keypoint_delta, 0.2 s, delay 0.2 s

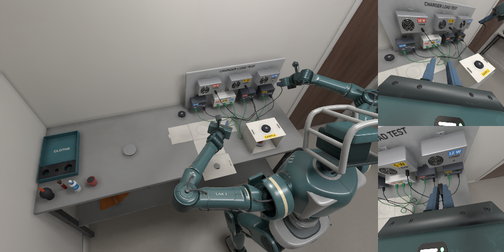R 586 847 1003, -19 77 61, 95 -1 31, 11. L 213 866 708, 34 38 86, 93 -1 -36, 27. Base. Camera 1139, 3 79 62, 100 -3 0

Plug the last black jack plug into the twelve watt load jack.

R518537549513500503493500496 L500500500
